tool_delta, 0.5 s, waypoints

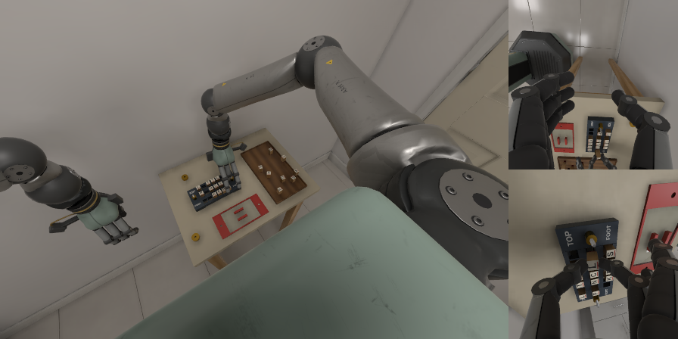R -117 635 399, -2 97 -25, 52 -21 -83, 10, tips 0 -15 144, 23 79 145, 0 13 146, -23 77 145. L -387 551 179, 0 100 0, -52 0 86, 52, tips 0 35 145, 23 -34 147, 0 -34 147, -23 -34 147. Base. Head -31 56. Camera 1499, 0 83 56, 100 0 0

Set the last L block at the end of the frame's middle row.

R500499511500500500490t500511496i500499500m500481492r500500500 L500500500500500500499t500499500i500500500m500500500r500500500 B500500500
